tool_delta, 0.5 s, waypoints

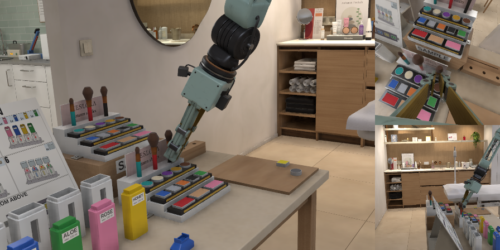R -52 357 1140, -47 86 19, 36 0 93, 10. Camera 455, -1 25 97, 100 5 0

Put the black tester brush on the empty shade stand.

R500500500500500500513
